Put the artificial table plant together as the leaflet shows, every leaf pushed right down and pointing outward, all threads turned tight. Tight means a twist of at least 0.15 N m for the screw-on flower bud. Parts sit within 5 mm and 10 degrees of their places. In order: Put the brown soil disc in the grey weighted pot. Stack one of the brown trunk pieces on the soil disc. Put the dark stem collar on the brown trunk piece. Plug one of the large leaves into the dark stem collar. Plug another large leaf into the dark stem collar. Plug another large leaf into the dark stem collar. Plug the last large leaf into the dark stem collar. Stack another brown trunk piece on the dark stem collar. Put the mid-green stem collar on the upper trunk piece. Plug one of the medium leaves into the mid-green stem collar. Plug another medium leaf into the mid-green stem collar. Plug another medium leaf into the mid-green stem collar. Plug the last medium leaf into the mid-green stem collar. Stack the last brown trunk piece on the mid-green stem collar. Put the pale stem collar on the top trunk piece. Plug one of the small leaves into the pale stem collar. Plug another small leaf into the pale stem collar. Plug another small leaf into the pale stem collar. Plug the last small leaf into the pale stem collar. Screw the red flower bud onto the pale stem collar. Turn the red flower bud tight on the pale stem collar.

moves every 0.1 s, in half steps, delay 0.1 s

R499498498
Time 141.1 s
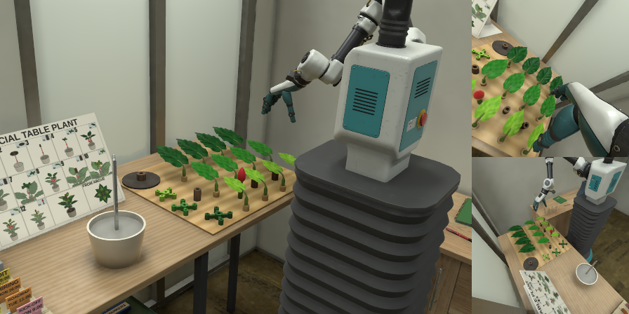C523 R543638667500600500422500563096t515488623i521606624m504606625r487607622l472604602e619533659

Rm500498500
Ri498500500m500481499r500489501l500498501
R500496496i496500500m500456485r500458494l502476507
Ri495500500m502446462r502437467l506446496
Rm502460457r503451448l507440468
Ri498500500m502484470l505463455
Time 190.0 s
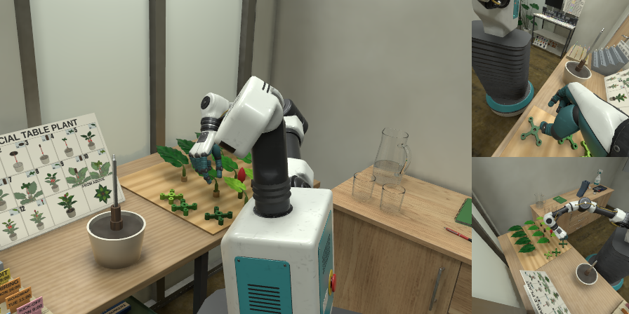C523 R493668598531593479445499416022t515521625i515572626m507543574r490540566l479539560e538611572

R507576496
R502572496
R502562496
R502548496
R502526496
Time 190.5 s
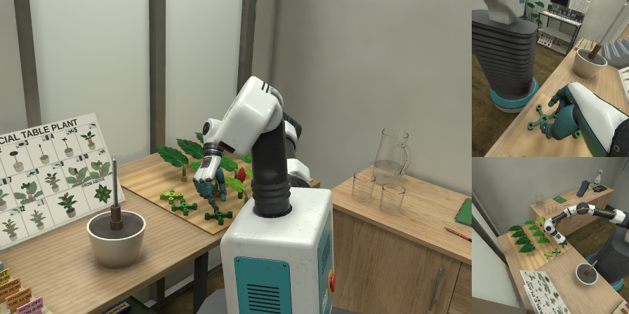C523 R496688599533592480448500415022t515521625i515572626m507543574r490540566l479539560e533616573

R502508496501500502500
hold
hold
hold
hold
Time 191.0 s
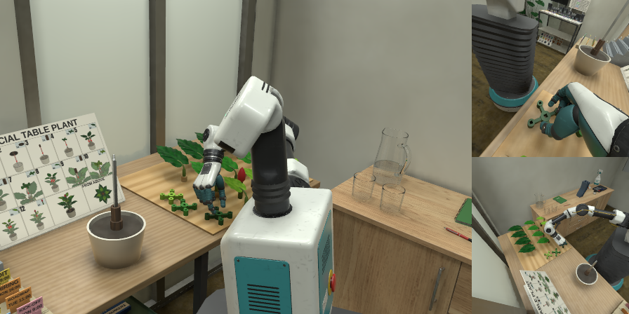C523 R496692599532593480448500415022t515521625i515572626m507543574r490540566l479539560e533618573

hold
R501494494
hold
hold
R502494496
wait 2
R502506496
R505518497
R505526497
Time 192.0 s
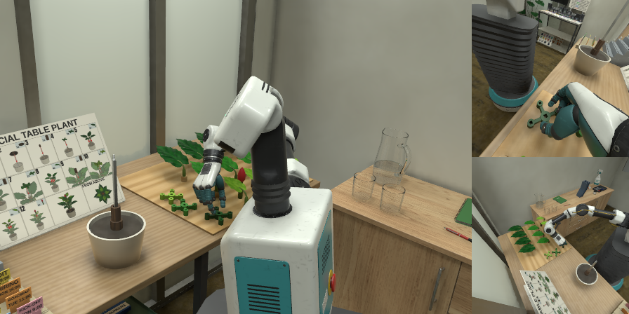C523 R496692598532593480448500415022t515521625i515572626m507543574r490540566l479539560e533618573

R504524495
R502514496
hold
hold
hold
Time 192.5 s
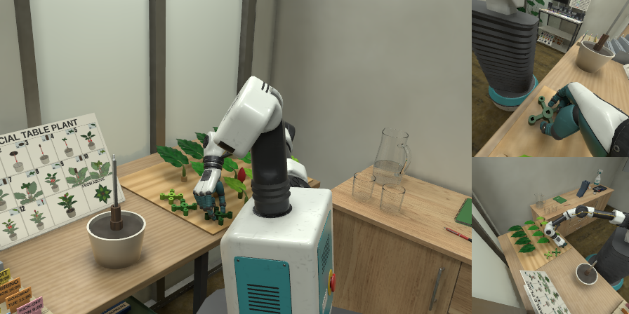C523 R496697599532593480448500415022t515521625i515572626m507543574r490540566l479539560e530619573

Rt500506500i500494500
hold
Rt500505500i500494500
Rt500505500i500494500
Rt500505500i500494500
Rt500501499i500497499
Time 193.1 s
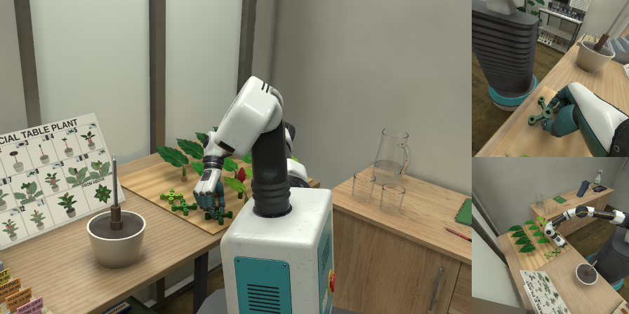C523 R496697599532593480448500415012t515527625i515565626m507543574r490540566l479539560e530619573

Rt501509497i502490496m500500499r500500499l500500499
Rt502518494i503482493m500500497r500500497l501500497
Rt502524492i503478492
Ri503479492m500500497r500500497l501501497
R501486494m500500497r500500497l501501497
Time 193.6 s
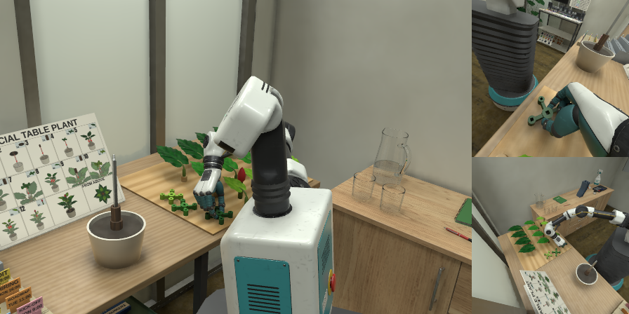C523 R496697599532593480448500415010t515529624i515563625m507544571r490540563l479539557e530619573

R501472494m500500497
R502448496t502516496i503485496m500500497r500500497l500500498
R502426496t501510498i502491498m500500497l500500498
R501398494m500500497r500501497l500500498
R500374493t501511497i501488496m500500497l500501498
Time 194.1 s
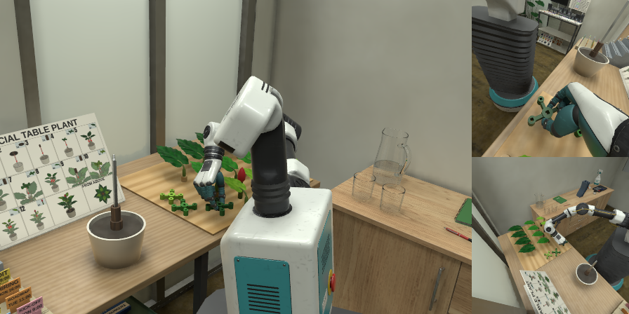C523 R496687599532593480448500415010t515529624i516563626m507544566r491540559l479540553e534617573

R490360488500504500500
R472360475500510500500t502514496i502486495m500501498r499501499l500501499
R450372458499518498500t502516495i503485495l500501499
R430390442499526498500t502519494i503483494r499501499
R417402432499532498500t502521493i503481493r500501499
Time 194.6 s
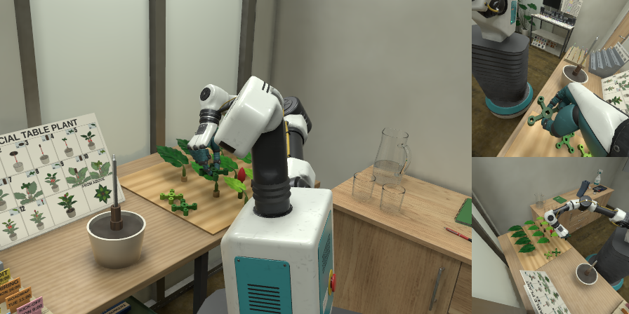C523 R489656594530593478441500419010t515529624i516563625m507545563r490542557l478541551e540608571

R409408428500536500500t502522493i503478492
R407410429500538500500
R407410429500540500500r500501500
R407410429501542502500t502522492i504479492
R406410427499542503500
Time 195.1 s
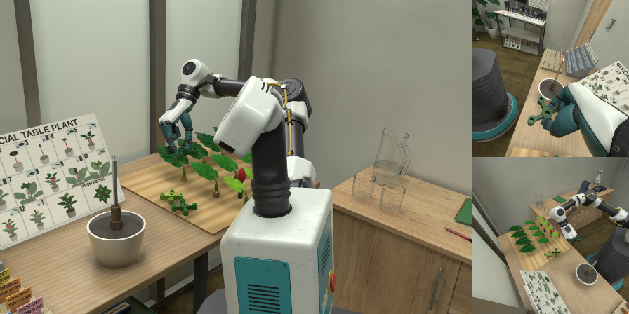C523 R469636579524593471422501438010t515529624i515562625m507545563r490543556l478541551e539595567

R406410427499544503500
R406410427499544503500
R406424423499550503500
R406442415499556503500
R416476413501560502500
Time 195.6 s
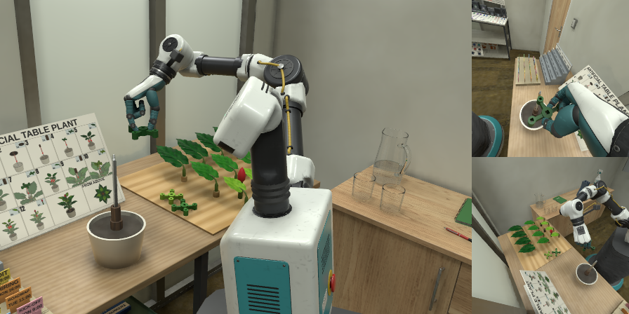C523 R443614559510593464403501474009t515529624i517563625m507545563r490543556l478541551e535578557

R432512415501558502500
R456538435499546503500
R477548465499528503500
R492538488499512503500
hold
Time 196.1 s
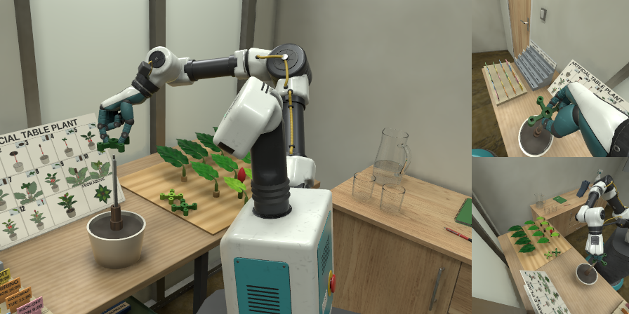C523 R431619544497593463401501510010t515529624i517563625m507545563r490543556l478541551e535570550

R502504496
Rt503522493
hold
R501496497
hold
R502498499500504500500
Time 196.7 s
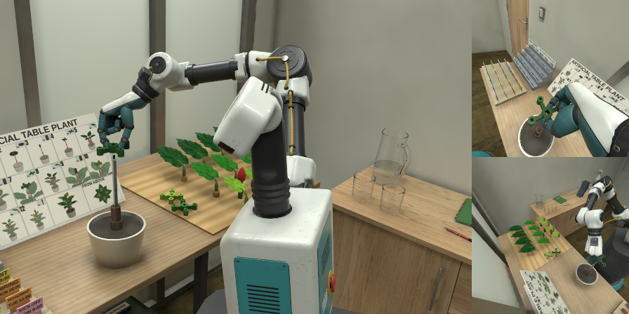C523 R431621544496593463401500511010t515529624i517563625m507545563r490543556l478541551e535571552

R503498498503510501500
R505500497503510501500
R502500496
R502502496500502500500t504522493
R501502497
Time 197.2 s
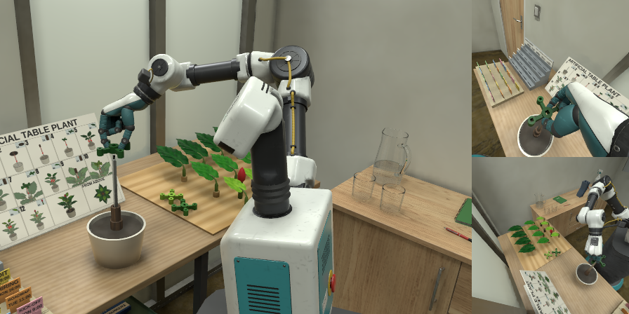C523 R431622544494593464401500516010t515529624i517563625m507545563r490543556l478541551e537571552

R501504497
R501504497
R502506496
R502506496
R501506497
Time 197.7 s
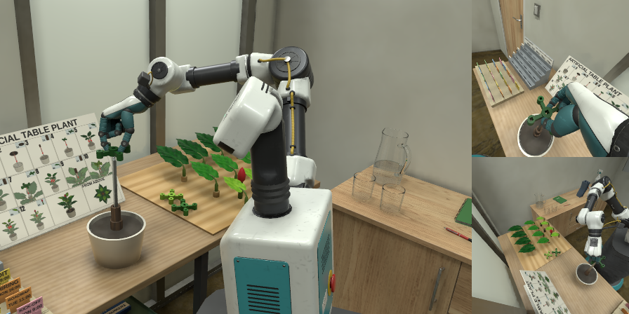C523 R431624544494593464401500516010t516529624i517563625m507545563r490543556l478541551e537572552

R501506497
R502508496
R502510496
R502508496
R502506496
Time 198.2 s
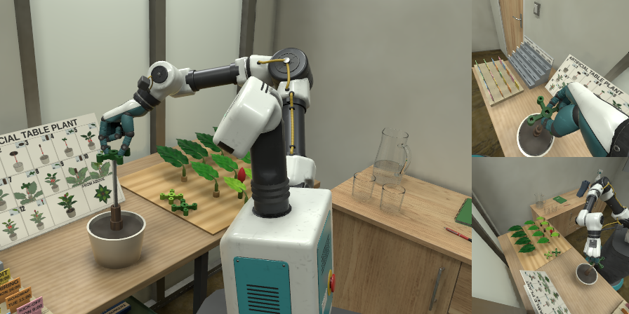C523 R431626545494593464401500516010t516529624i517563625m507545563r490543556l478541551e536573553

R501506494
R501508494
R502506496
hold
hold
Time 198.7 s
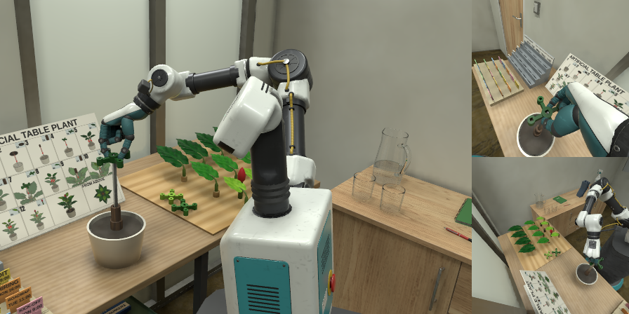C523 R431628545494593464401500516009t516530624i517563625m507545563r490543556l478541551e536574554

hold
R502516496
R504534495
R503554493
R503566493
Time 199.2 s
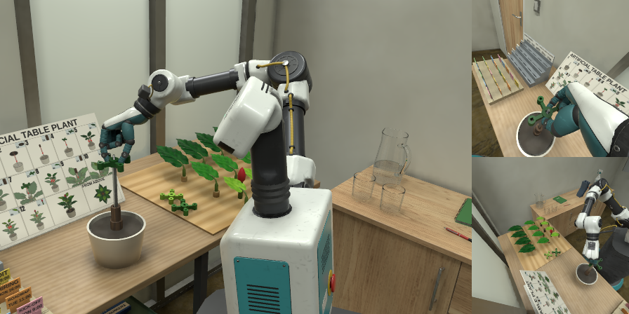C523 R431633545494593464401500516009t515530624i517563626m507545563r490543556l478541551e536575555

R503572493
R503576493
R503576493
R503574493
R503566493
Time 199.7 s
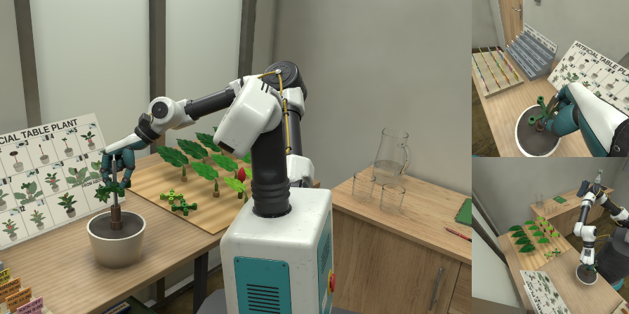C523 R431650545494593464401500516009t515530624i517563626m507545563r490543556l478541551e534583561

R503554493t505521493
R503532493
hold
hold
hold
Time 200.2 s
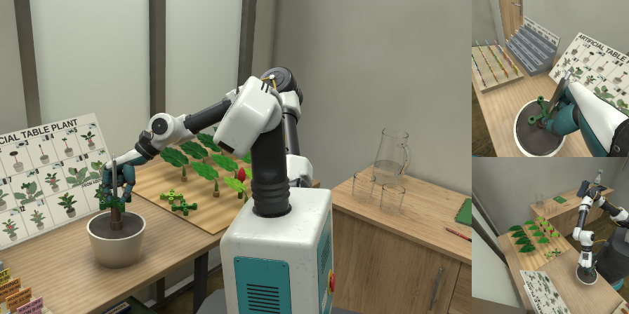C523 R431659545494593464401500516009t516530624i517563626m507545563r490543556l478541551e532587563

R502496496
hold
hold
hold
R502496496
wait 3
Rt503515496i501484495
Rt501504499i500495499
Rt500499500i500501500
Rt500497500i501503500
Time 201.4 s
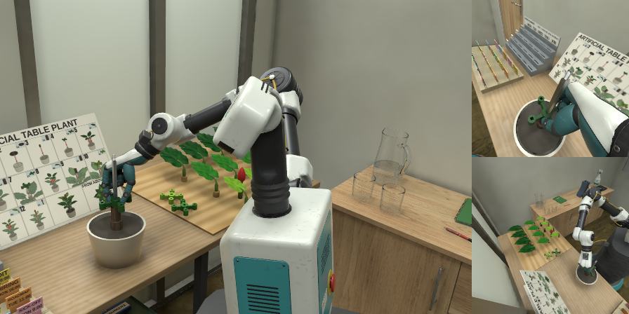C523 R431659545494593464401500516011t516529624i516564626m507545563r490543556l478541551e532587563

Rt500495500i501505500m500500501
Rt500492500i500507499m500499505r500500503l501498503
Rt499495500m499500506r500499504l500498505
Ri499503500m499500506r500496505l500499504
R501494502m500500506r500498505l500499505
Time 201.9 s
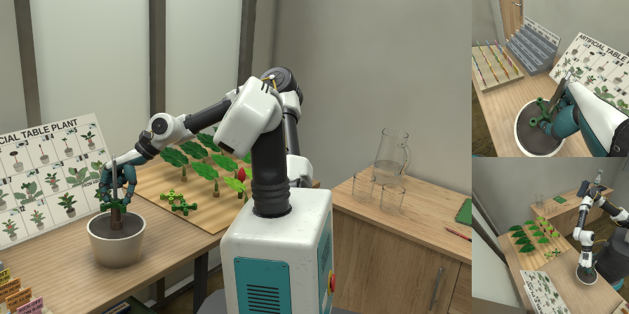C523 R431659545494593464401500516021t515522624i516572625m507544567r490543559l479540554e532587563

R503484508m500499505r500500504
R505470518r500501503l501500503
R506456532r500500502
R507446545
R509432563r500499501l500500501
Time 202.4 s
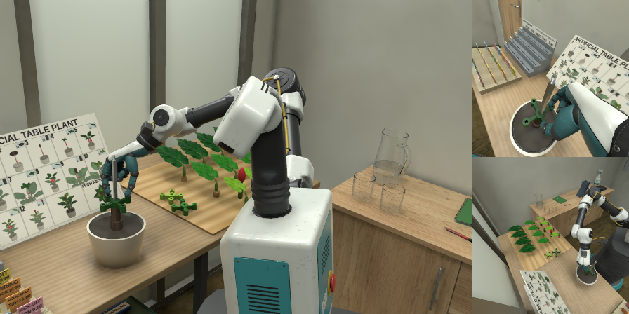C523 R431655548494593464401500516022t515521624i516573626m506543574r490541565l479539559e534587563

R512432575504496500500
R519460578509486499500
R522496571513476499500
R520520554513476499500
R515520535512482500500
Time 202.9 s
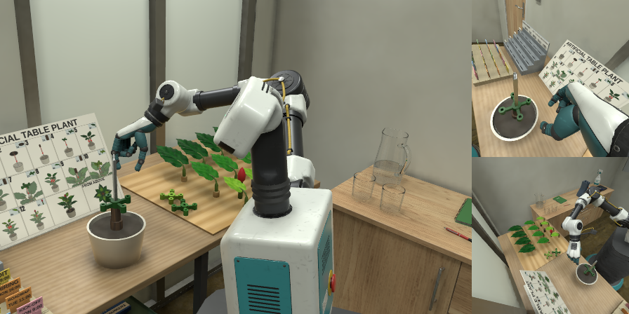C523 R435645566497595468400499508022t515521624i516573626m506543574r490540566l479539560e537589564

R511512514
R507502503504496500500
hold
hold
hold
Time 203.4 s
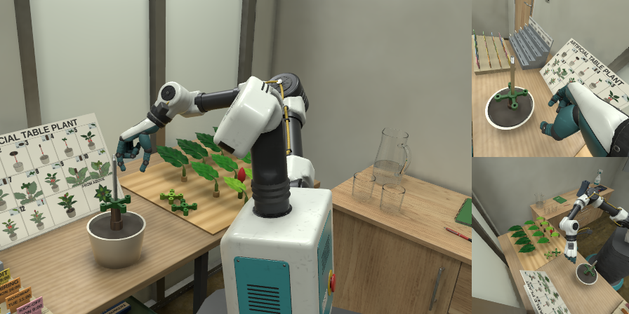C523 R437648571500596473400500500022t515521624i516573626m506543574r490540566l479539560e536591565

hold
hold
R501496497
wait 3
B500498500
B499494502
R503498501 B498487503
B496480505
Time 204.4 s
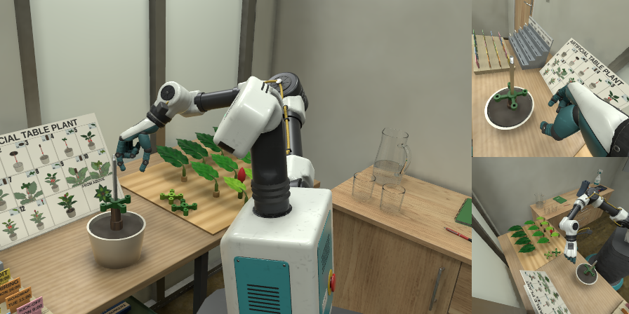C523 R437648571500596473400500500022t515521624i516573626m506543574r490540566l479539560e536591566

R504498502 B495474506
B494468508
B494463509
B493459510
B493456510
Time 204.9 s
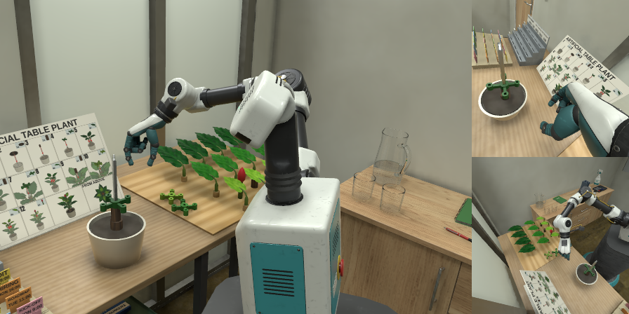C523 R441648583500596473400500497022t515521624i516573626m506543574r490540566l479539560e540591580

B492453511
B492452511
B492451512
B492450512
B492452512
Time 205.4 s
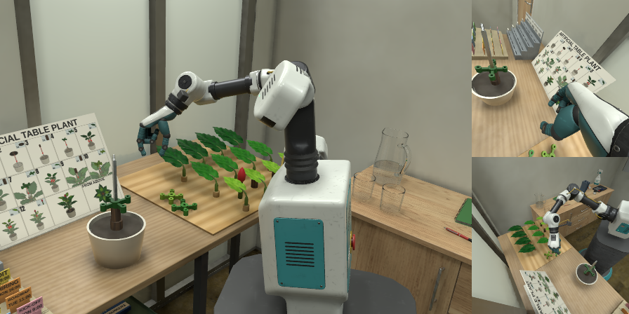C523 R446648602501596473400500493022t515521624i516573626m506543574r490540566l479539560e546591602

B492454511
B492456510
B493461509
B494465509
B495470507
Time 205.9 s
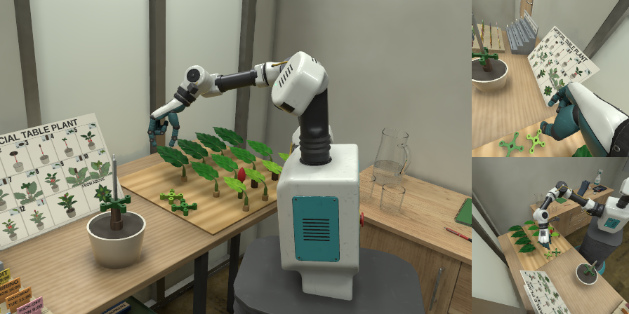C523 R451649618502596473401500489022t515521624i516573626m506543574r490540566l479539560e551591624

B496475506
B497482505
B498489503
B499495501
hold
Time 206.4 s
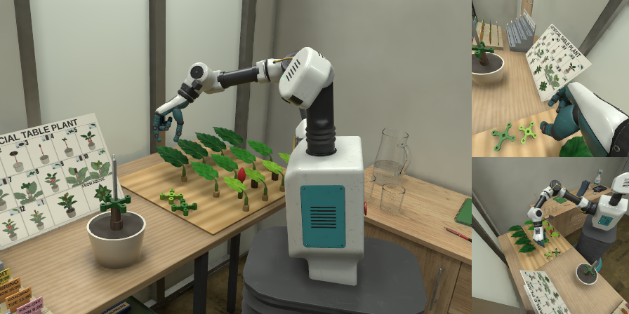C523 R453649629503596473401500487022t515521624i516573626m506543574r490540566l479539560e552590635

hold
hold
hold
R506506510503494501500t500495500i499504500
R511516521508488502500t500483500i499516500
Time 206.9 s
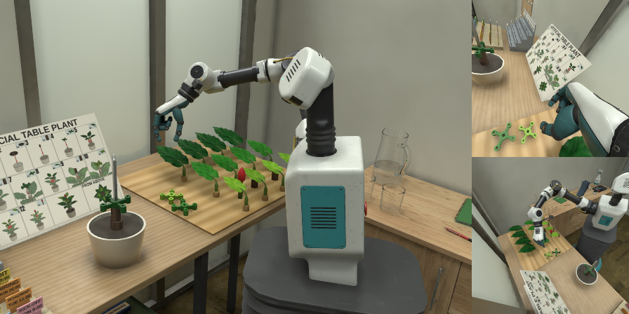C523 R453649629503596473401500487022t515521624i516573626m506543574r490540566l479539560e553591636

R517532539514478503500t500472500i499527500
R522544553518472505500i500521500
R527556565519464507500t500486499i501512498
R531560571521462508500
R532562572523460509500
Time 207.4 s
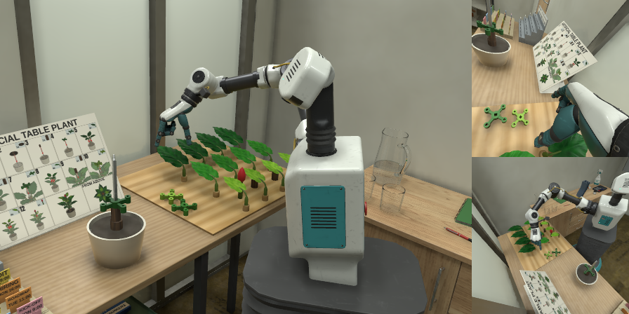C523 R457658640504599485405499468064t515493624i515600625m506543574r490540566l479539560e552597638

R528560570521462510500
R520560565518466510500
R510556557515474509500
R500546540
R489532524504494502500
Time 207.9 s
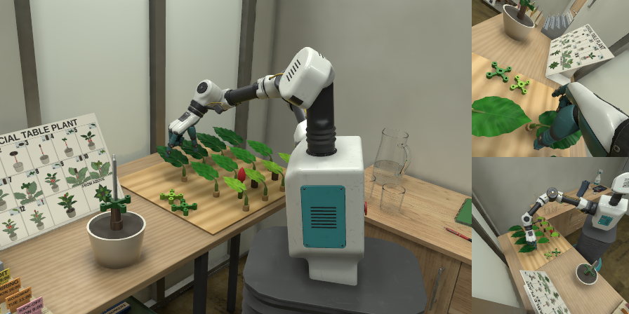C523 R462673657498600500418498442067t515491624i515602625m506543574r490540566l479539560e549604640

R489514509
hold
R502496496
hold
hold
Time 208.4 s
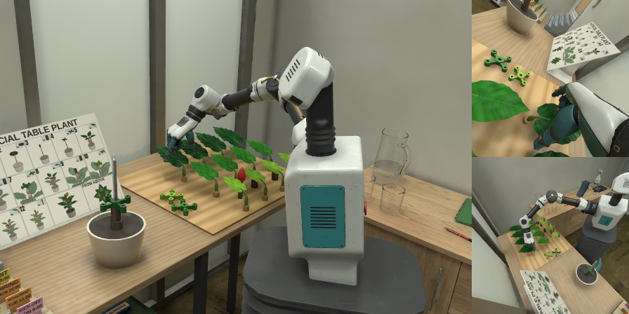C523 R460678661497600502420499440067t515491624i515602625m506543574r490540566l479539560e544605640

hold
R496506505
R492516510503500501500
R487522513
R486520511
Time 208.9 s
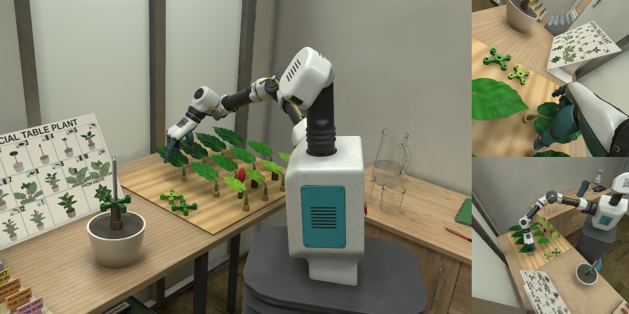C523 R459680662497600502420499440067t515491624i515602625m506543574r490540566l479539560e542606639

R488518510
R489516509
R493508504
hold
hold
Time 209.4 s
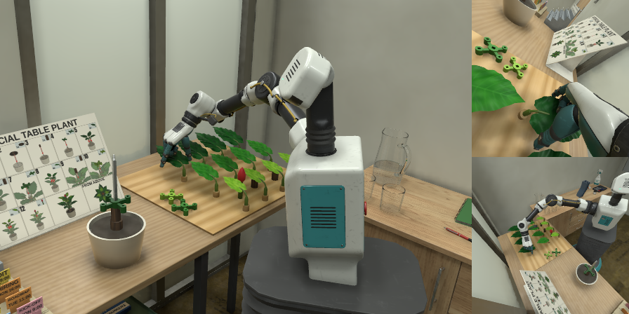C523 R456685665497600503420499440067t515491624i515602625m506543574r490540566l479539560e535608638

hold
hold
Rt500507500i500493501
Rt500513501i500485501
Rt500512500i500486500
Rt500500501i500501500
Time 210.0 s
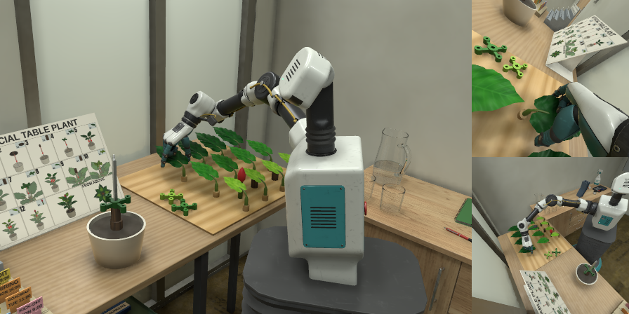C523 R456685665497600503420499440057t515497625i515595626m506543574r490540566l479539560e535608638

R502496496t500504501i500499501m500500498r500501498l500500498
Rt500506501i500497501m500500497r500500497l501500497
Rt500508501i500494501m500500497r500500497
R503494498i500494501m500500497r500500497l501500497
R504492500i500494501m500500497r500500497
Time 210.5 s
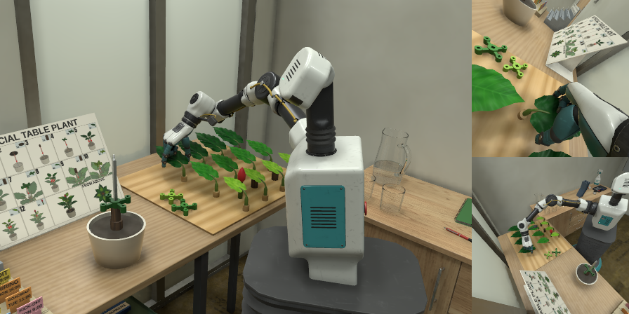C523 R456685665497600503420499440055t515498625i515594626m506543571r490540563l479539557e535608638

R504490500m500500497r500500497l500500498
R504488500m500500497r500500497l500501498
R503484498
R503484498m500501498r499501498l500501498
hold
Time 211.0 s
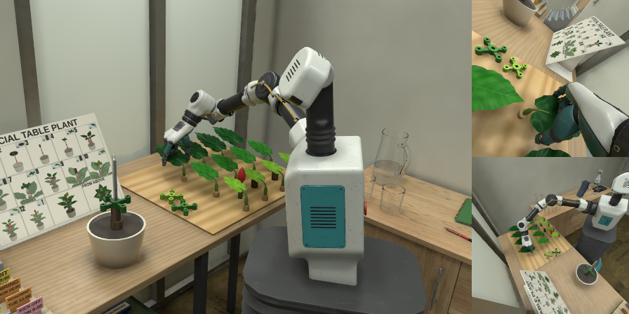C523 R456684666497600503420499440055t515499625i515594626m506543567r491540559l479540554e536608638

hold
Rm500500499r500502499l500501499
hold
R502494496
R503486498
R502472499
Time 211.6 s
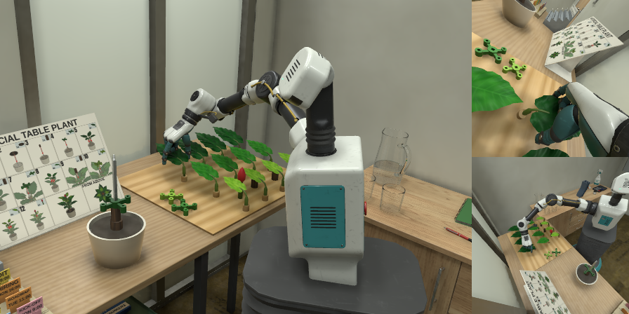C523 R456683666497600503420499440055t515499625i515594626m506544565r490542557l478542552e536607638

R503446501
R503418498
R503388482500492500500
R505372456500480500500
R507376429500466500500
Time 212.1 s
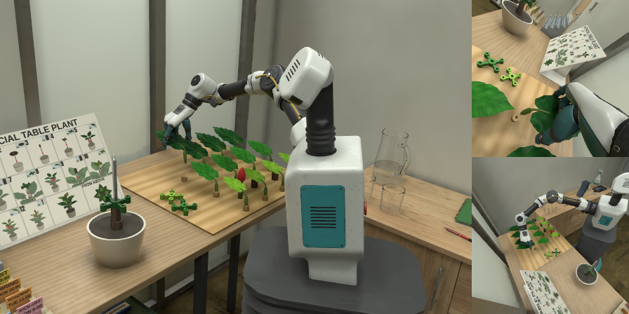C523 R456666664496600503422499438055t515499625i515594626m506544565r490542557l478542552e538602638

R507392410501456502500
R505418411501456502500
R505444430500464500500
R505466456499476498500
R503484479
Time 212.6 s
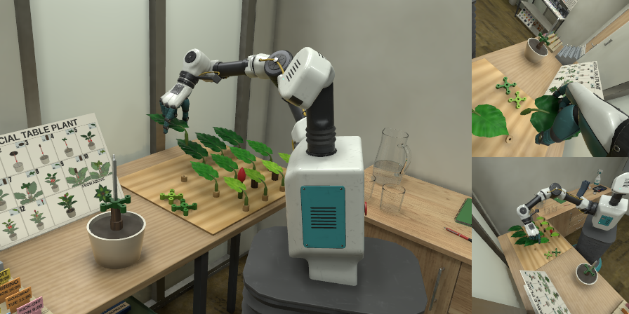C523 R457645647495600503445499417055t515499625i515594626m506544565r490542557l478542552e540591633

R502492492
hold
hold
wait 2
R501496494
hold
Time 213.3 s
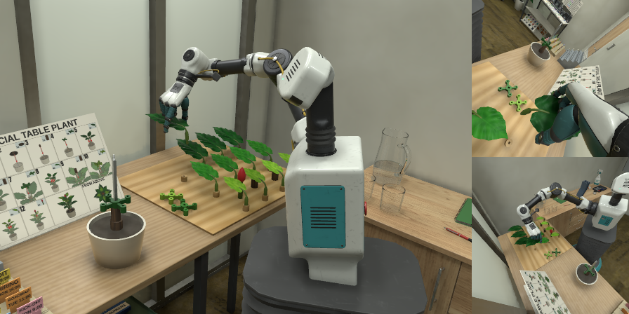C523 R457644646495600502447499415055t515499625i515594626m506544565r490542557l478542552e540589632

R502496496
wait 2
B500500503
B500501512
B500503524
B501505537
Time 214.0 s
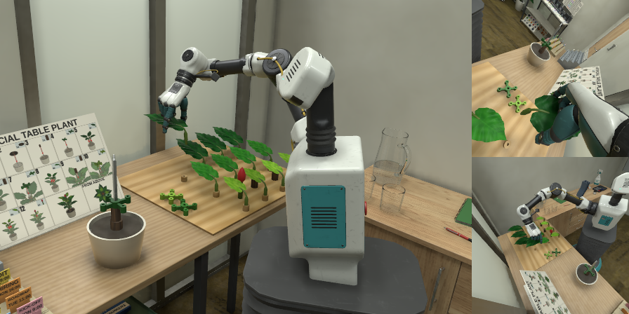C523 R456644644495600501448499414055t515499625i515594626m506544565r490542557l478542552e538589632

B501506549
B501507560
B501507568
B501508573
B500509576
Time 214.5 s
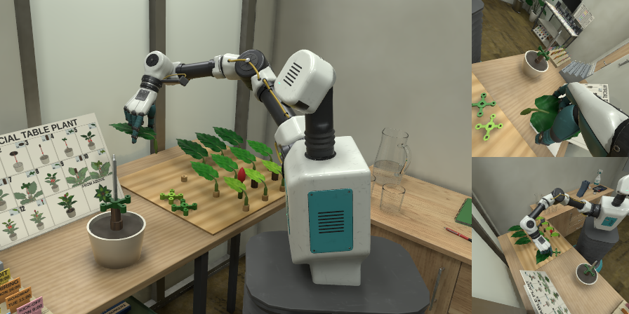C523 R432644617495600501465499406055t515499625i515594626m506544565r490542557l478542552e515589622

B500509577
B501509577
B501508574
B501508567
B501507558
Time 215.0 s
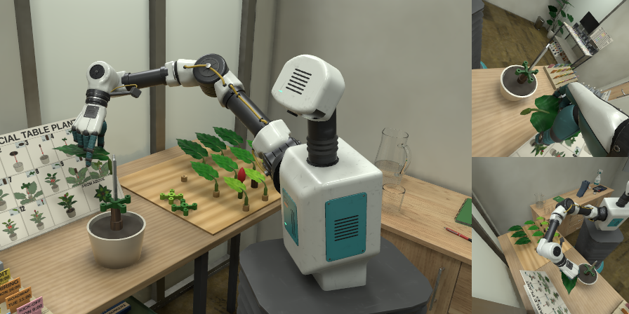C523 R407644572495600499493499400055t515499625i515594626m506544565r490542557l478542552e486589599

R504496500499500503500 B501506550
B500504538
B500503525
B500501512
hold
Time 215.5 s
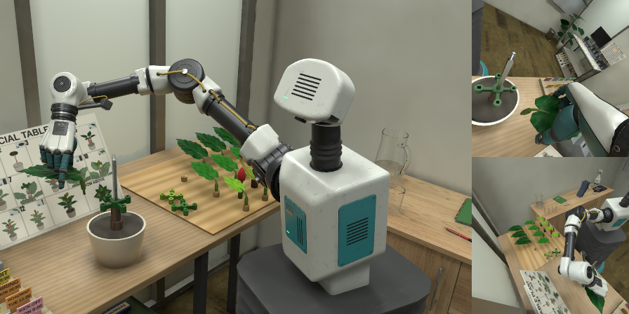C523 R399644543494600498510499400055t515499625i515594626m506544565r490542557l478542552e473589583

hold
hold
hold
R517484489498492501500
R534472483498482504500
